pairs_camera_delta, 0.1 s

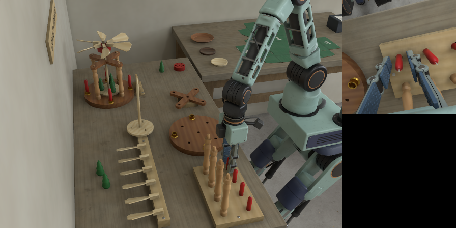R 195 166 1238, 0 82 58, 27 55 -79, 36. Base. Camera 900, -1 -82 -58

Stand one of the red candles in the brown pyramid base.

position x=+0 y=+0 z=+0 grip=-36 | base forward=+0 left=+0 turn_left=+0.0
